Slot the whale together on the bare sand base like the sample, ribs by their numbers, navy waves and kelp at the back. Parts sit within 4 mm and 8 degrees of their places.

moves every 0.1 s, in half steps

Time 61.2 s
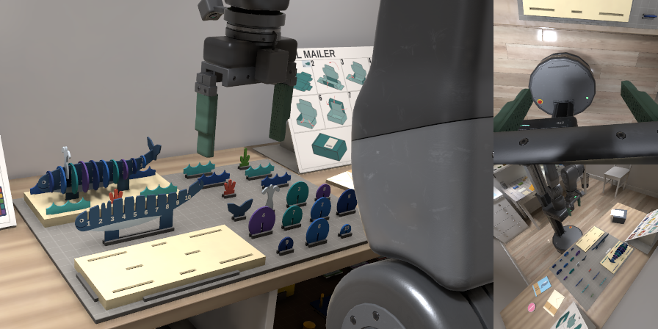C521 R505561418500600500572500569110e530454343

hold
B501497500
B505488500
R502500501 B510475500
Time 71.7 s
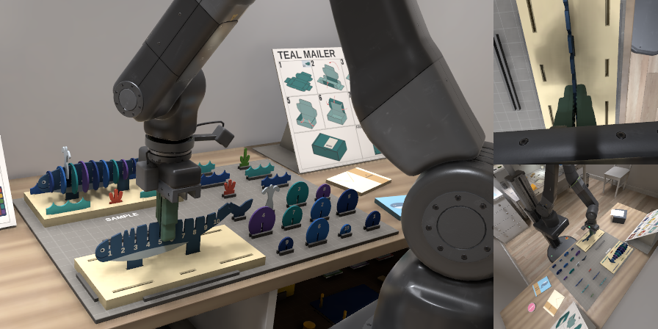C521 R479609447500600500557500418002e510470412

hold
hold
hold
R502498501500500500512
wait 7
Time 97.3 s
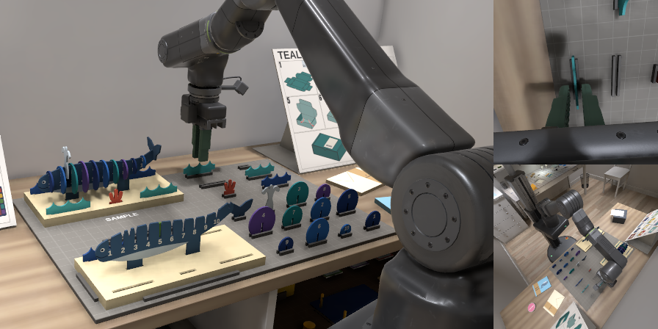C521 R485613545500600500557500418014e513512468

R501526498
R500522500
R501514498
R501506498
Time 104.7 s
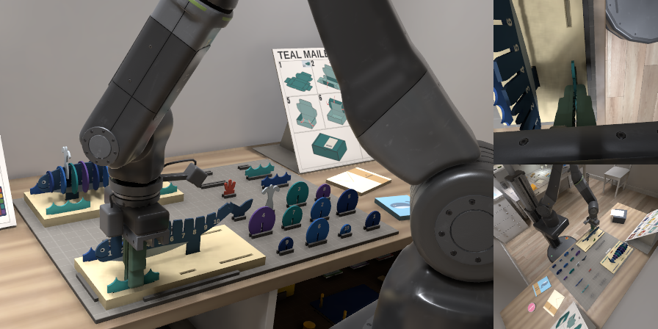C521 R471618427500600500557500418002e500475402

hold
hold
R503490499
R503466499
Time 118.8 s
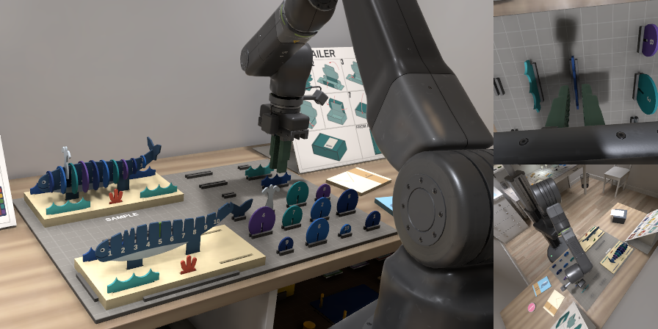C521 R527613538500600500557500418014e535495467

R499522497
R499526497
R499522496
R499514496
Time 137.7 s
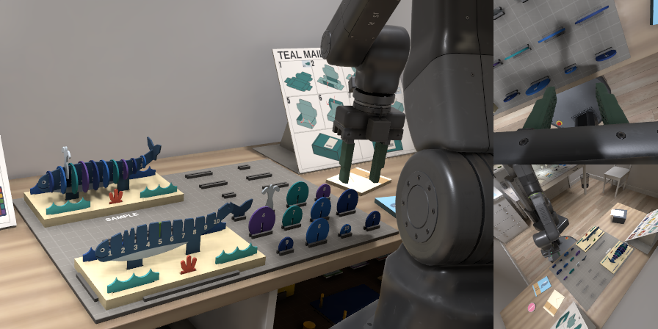C521 R560597490499600500596501529048e555464434

R554544535501462498500
R543554530503462499500
R528556519502470501500
R512548508500480500500
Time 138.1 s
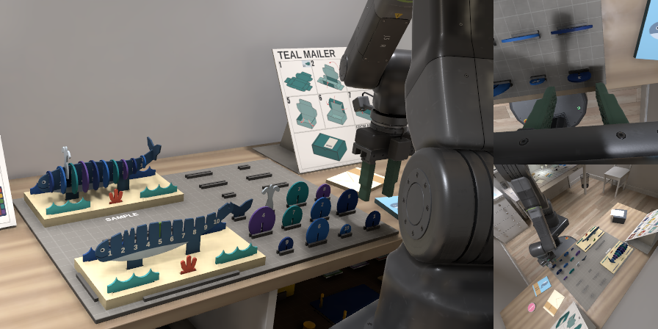C521 R570608496499600500585501553048e558472447

R504528501501490498500
hold
hold
R501516496
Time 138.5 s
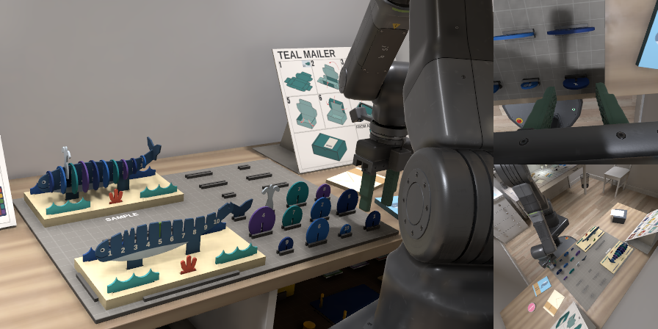C521 R570611497500600500582500557048e558474450

R501534498
R501540498
R499532497
R499522497
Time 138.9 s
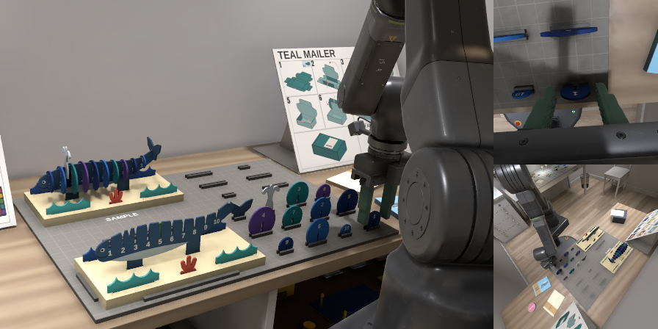C521 R571619497500600500582500557048e558478455

R499510497
hold
hold
R501498498500500500483
hold
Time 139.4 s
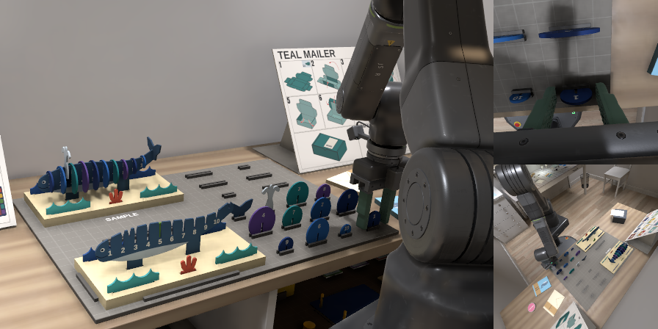C521 R571620497500600500582500557048e557479457

R501500498
hold
hold
hold
R499478497500498500493
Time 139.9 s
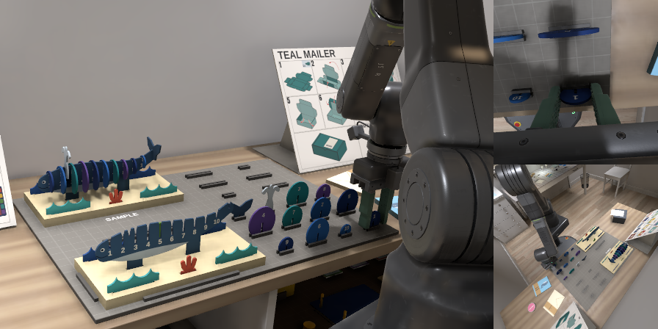C521 R571620497500600500582500557036e558479457

R495452494500496500504
R485430489502486501500
R469420480500474500500
R445426466500468500500
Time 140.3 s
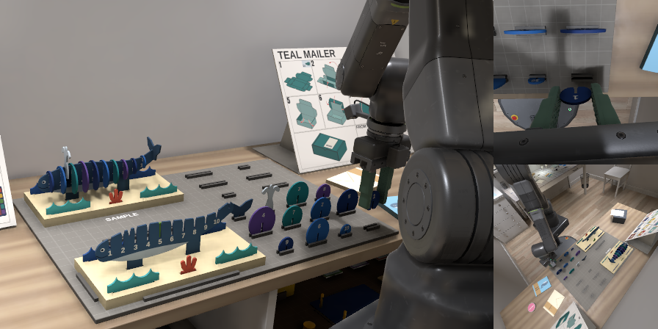C521 R567608495500600500576500565036e557471445

R428442457500466500500
R417458449500464500500
R411470448499464502500
R410480445499466502500
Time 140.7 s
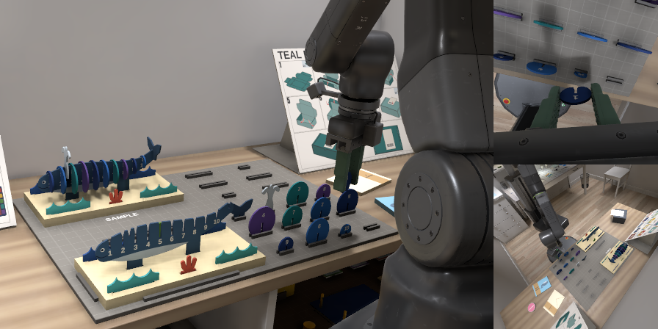C521 R550598485500600501556499583036e550464431

R410486445500466500500
R408488445500466500500
R408492446499466502500
R408494445497466501500
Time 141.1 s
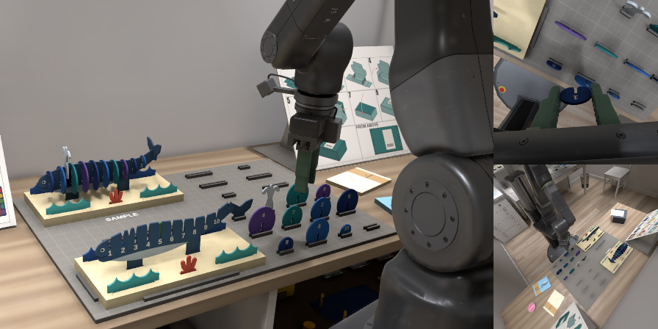C521 R531595474500600501534499594036e542461421

R408494446499464502500
R408492446499464502500
R408492446499466502500
R408494446500466500500
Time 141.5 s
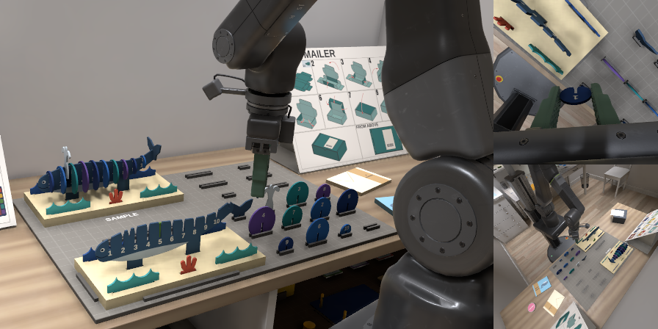C521 R511594462500600500508500600036e536460414

R408494446500466500500
R408492446499466502500
R408492446499466502500
R408494446499466502500
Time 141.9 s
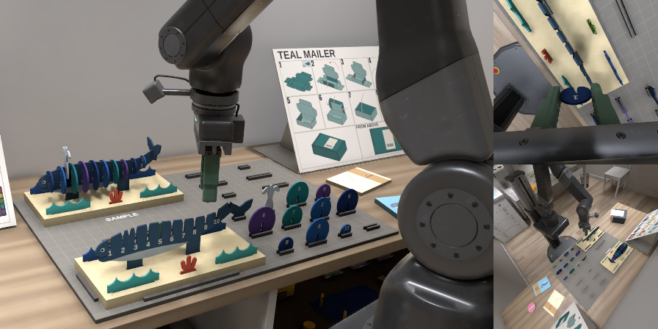C521 R491592451500600501483499598036e528461408

R408494446497466501500
R408496446497464501500
R410500447500466500500
R419514452500468500500
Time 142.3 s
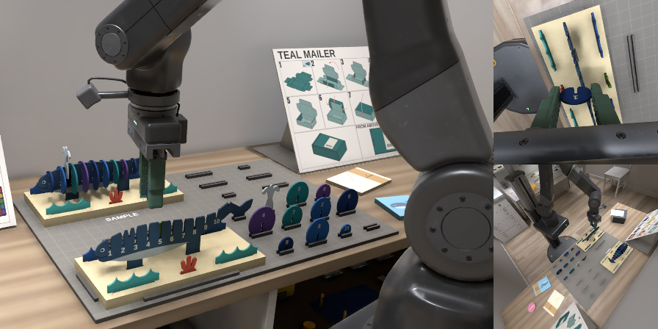C521 R471592440500600500458500591036e520463403

R429526459499470502500
R456536474499478502500
R481536488499488502500
R495522496499494502500
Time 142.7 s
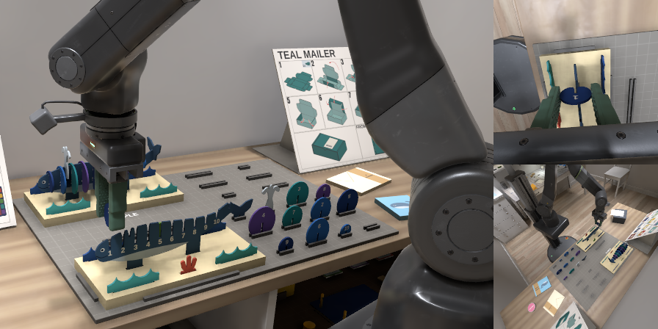C521 R460599434500600500444500583036e510468402

hold
hold
hold
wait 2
R505500504
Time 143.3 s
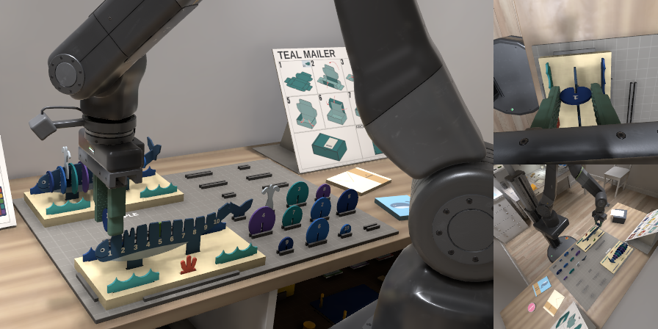C521 R460600434500600500443500582036e509469402

hold
hold
hold
R503510499
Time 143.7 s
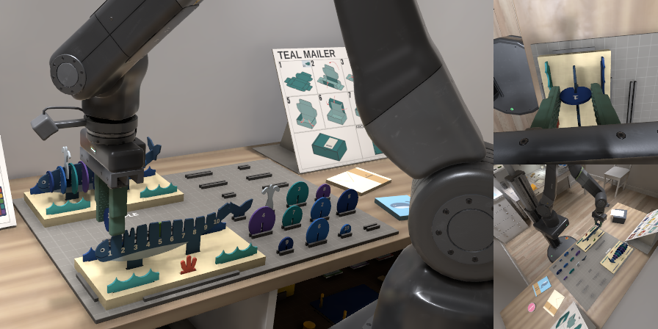C521 R461600434500600500443500582036e509469402

R503520499
R503526499
R503524499
R503522499
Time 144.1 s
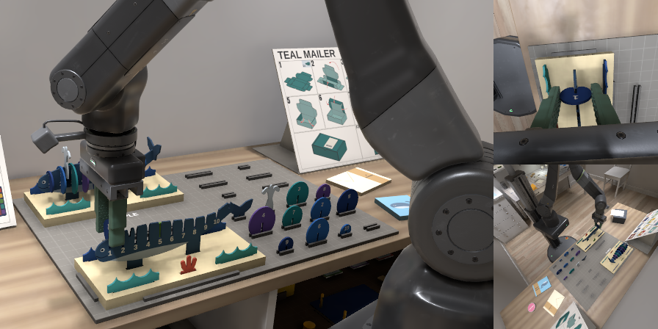C521 R461605434500600500443500582036e506471403

R502522501
R502522501
R504520501
R504516499
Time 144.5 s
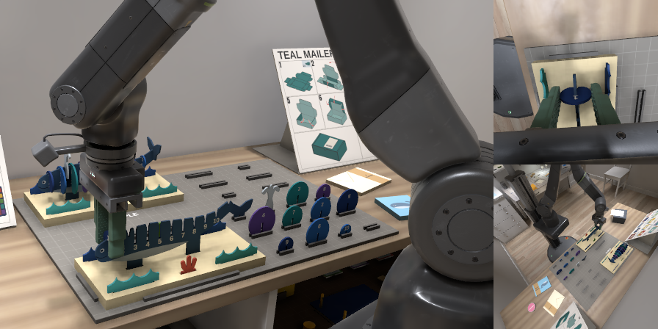C521 R460609434500600500443500582036e503473404

R504512499
hold
hold
hold
R502500501500500500510
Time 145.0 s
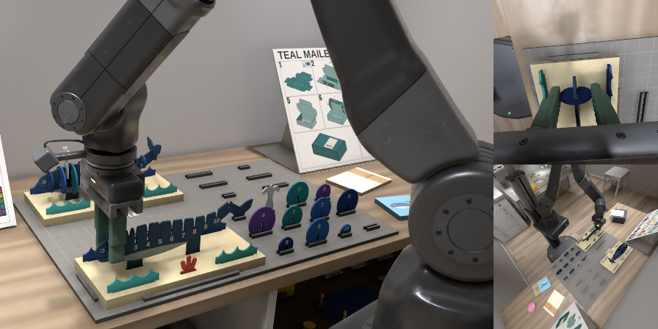C521 R461611434500600500443500582036e502474404

R502500501500500500508
hold
hold
hold
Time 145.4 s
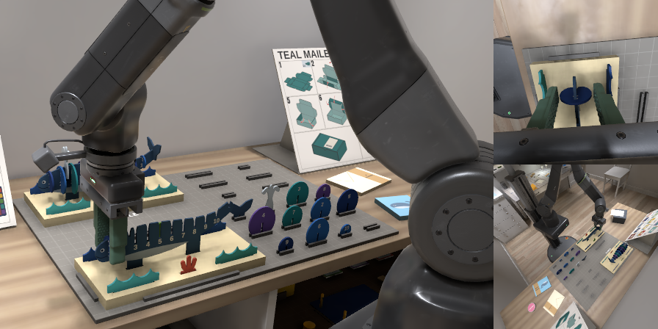C521 R461611434500600500443500582044e501474404

hold
R503486499500504500500
R503464499500508500500
R504440501500516500500
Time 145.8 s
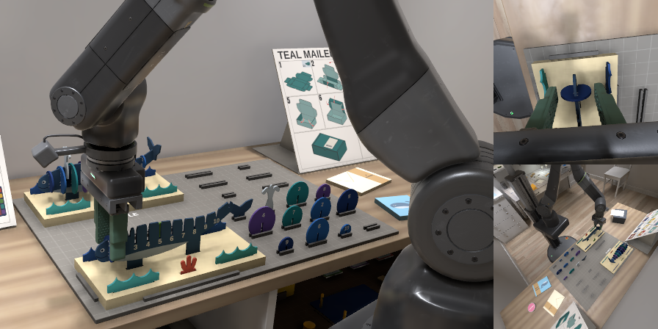C521 R461608434500600500445500584044e504472404

R509420505500526500500
R526418518500532500513
R549434538500536500500
R569458555500538500500
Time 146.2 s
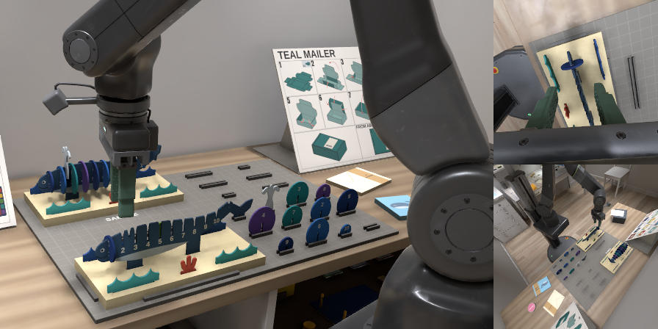C521 R466592438500600500465500594044e517465402

R579480562500538500500
R583494563500536500500
R583504563500536500500
R582508565501536498500
